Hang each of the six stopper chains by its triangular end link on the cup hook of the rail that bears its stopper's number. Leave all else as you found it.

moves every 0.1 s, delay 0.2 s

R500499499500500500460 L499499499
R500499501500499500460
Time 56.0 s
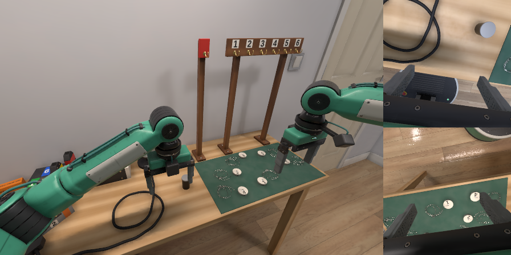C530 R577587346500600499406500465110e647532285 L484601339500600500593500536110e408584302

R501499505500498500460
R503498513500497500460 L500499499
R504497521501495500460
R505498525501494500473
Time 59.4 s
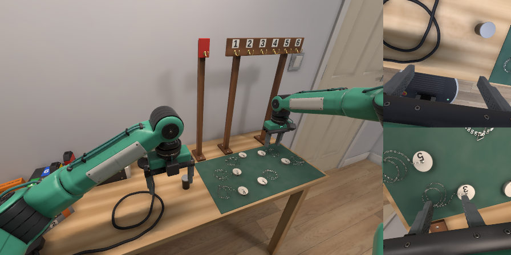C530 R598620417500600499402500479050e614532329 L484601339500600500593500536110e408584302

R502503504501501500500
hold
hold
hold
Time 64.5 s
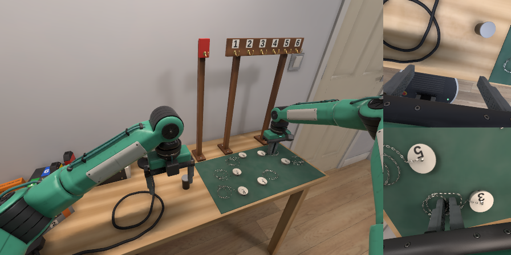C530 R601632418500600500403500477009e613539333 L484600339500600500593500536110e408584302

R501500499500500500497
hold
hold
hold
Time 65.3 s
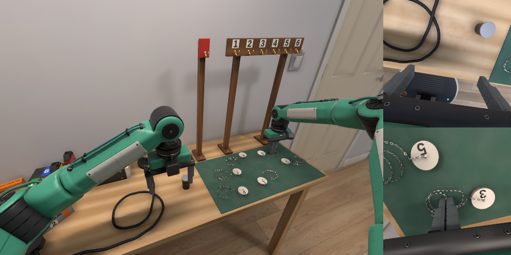C530 R602629420500600500403500477002e613539333 L484600339500600500593500536110e408584302

R495435500506478500500
R490434494511466499500
R484434490518458497500
R479434489524454494500
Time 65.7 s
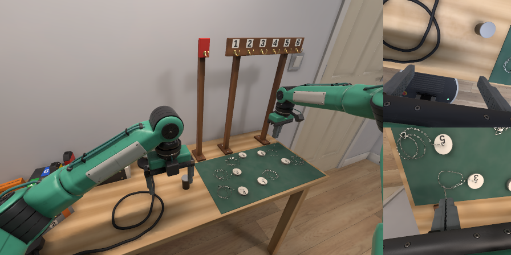C530 R602607422500600505411502454001e614533330 L484600339500600500593500536110e408584302

R476433488529452490500
R475434488532454486500
R478434489533459483500
R482434492534466482500
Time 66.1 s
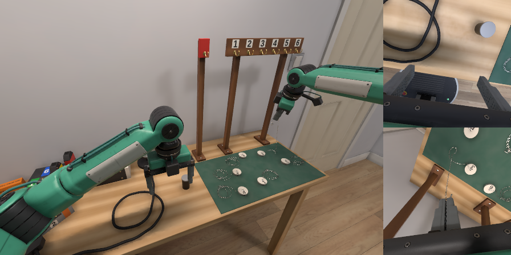C530 R595583418496594535452529417001e630527312 L484600339500600500593500536110e408584302

R488434495534478486500
R492434497534489492500
R492434498533496499500
R489434499532499503500
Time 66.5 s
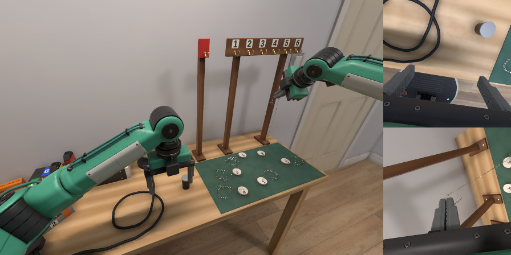C530 R587552415489563577506577437001e642536298 L484600339500600500593500536110e408584302

R487434499530500505500
R486435499527500505500
R486437499521500504500
R486442499515500503500e491477505
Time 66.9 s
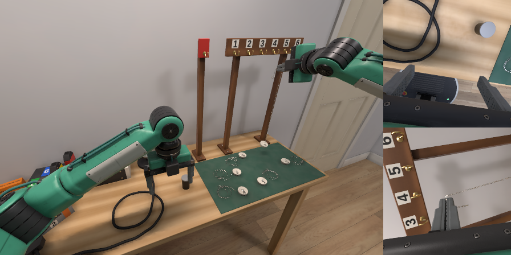C530 R583528415486528595505596473001e646542295 L484600339500600500593500536110e408584302

R486455499508500502500e490477506
R486471499503500501500e490478505
R486486499
R487495499501500500500
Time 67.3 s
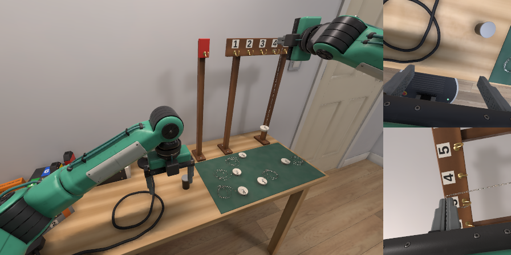C530 R577503415485504599501600496001e643534296 L484600339500600500593500536110e408584302

R488499499
R489499499
R492499498
R496499498
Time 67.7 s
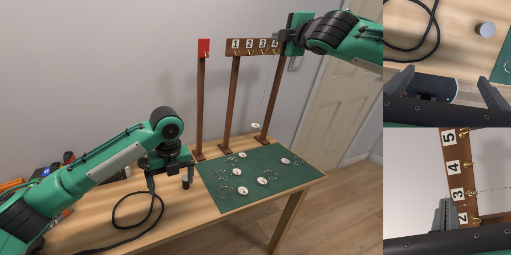C530 R571501415485503599501600497001e640529297 L484601339500600500593500536110e408584302

hold
hold
hold
hold
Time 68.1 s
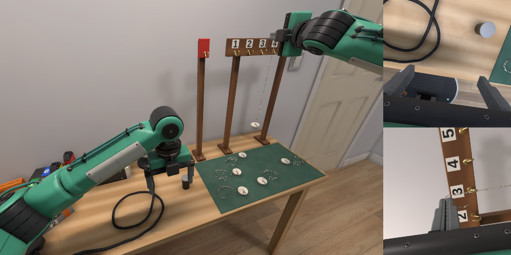C530 R570501415485503599501600497001e640527297 L484601339500600500593500536110e408584302

hold
hold
hold
hold
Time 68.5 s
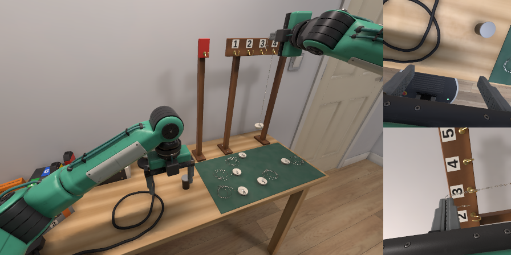C530 R570501415485504599501600497001e640527297 L484601339500600500593500536110e408584302

hold
hold
hold
hold
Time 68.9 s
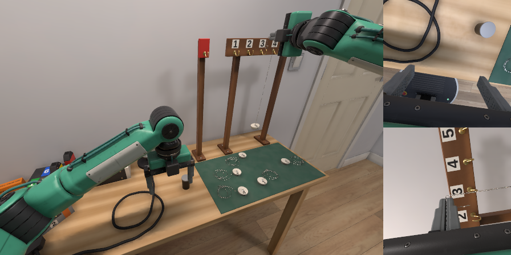C530 R570501415485504599501600497001e640527297 L484601339500600500593500536110e408584302

hold
R500497504
R502496510
R503495518
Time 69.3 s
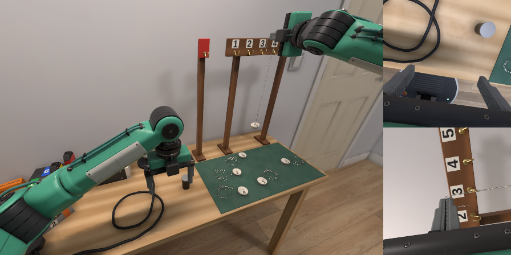C530 R570501415485503599501600497001e640527297 L484601339500600500593500536110e408584302

R502495522
R499496523
R497497520
R495498516
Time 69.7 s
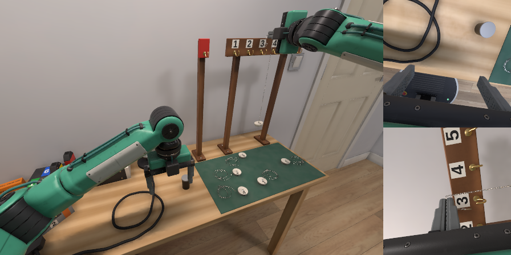C530 R571500424485504599501600496001e636523300 L484601339500600500593500536110e408584302

R495499512
R497499507
hold
R500498499
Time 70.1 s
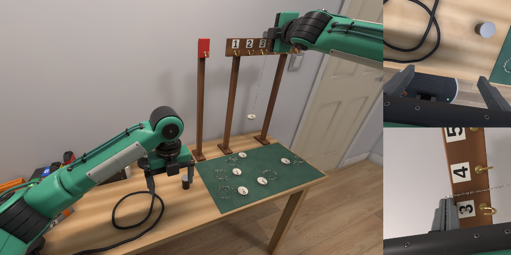C530 R570500431485504599501600496001e632519303 L484601339500600500593500536110e408584302

R501498499
hold
R500498499
R500498499
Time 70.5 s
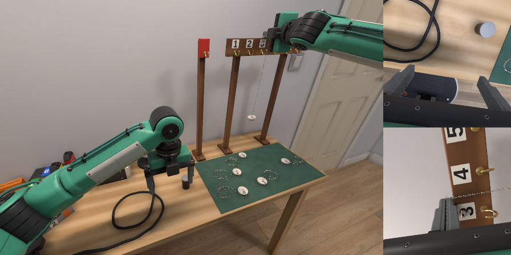C530 R570500432485503599501600497001e631519304 L484600339500600500593500536110e408584302

hold
R499499499
hold
hold
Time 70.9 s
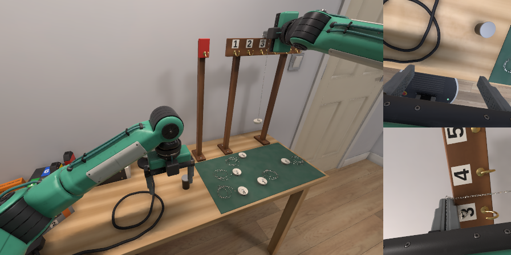C530 R570500432485503599501600497001e631519304 L484601339500600500593500536110e408584302

hold
R499498499
hold
hold
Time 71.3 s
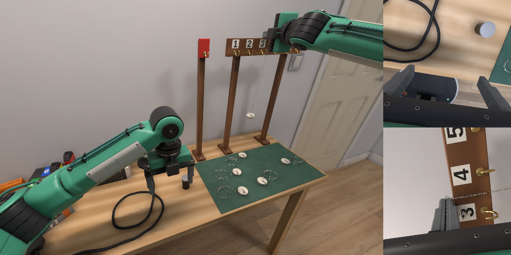C530 R570500432485503599501600497001e631518304 L484601339500600500593500536110e408584302

hold
hold
R499499499
hold
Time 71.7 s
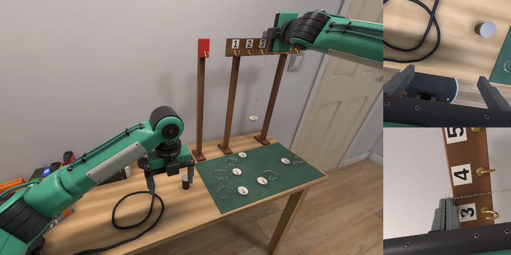C530 R570500432485503599501600497001e631518304 L484601339500600500593500536110e408584302

hold
R499498499
hold
hold
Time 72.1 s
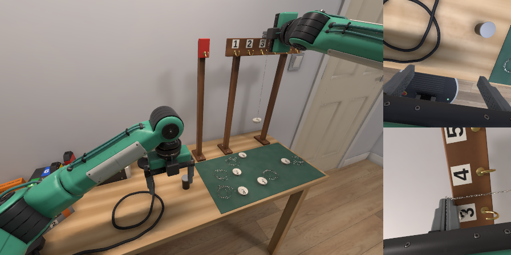C530 R570500432485503599501600497001e631518304 L484601339500600500593500536110e408584302

R501499496
R503498490
R505498484
R505498479
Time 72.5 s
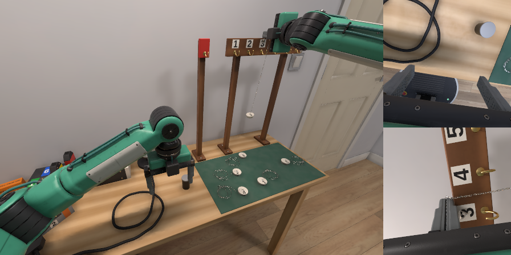C530 R570500432485503599501600497001e631518304 L484601339500600500593500536110e408584302

R505499477
R501501476e512515493
R498503477
R497503481
